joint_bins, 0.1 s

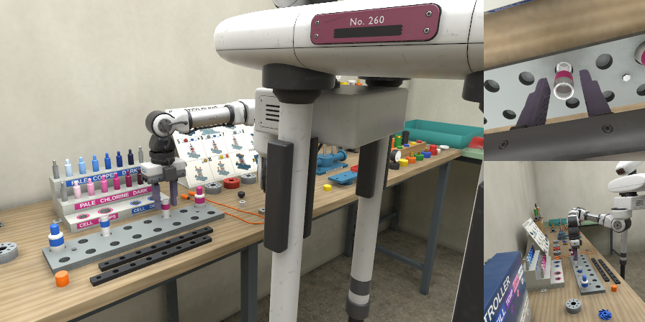R joints 55 101 -84 130 -78 87 -98, 593 70 906, -1 1 -100, -13 -99 0, 38. Torso joints 587. Base. Camera -190 576 1292, 67 -69 -28, -72 -69 0

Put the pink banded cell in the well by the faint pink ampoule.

128 128 128 128 128 128 128 41 128 128 128 128
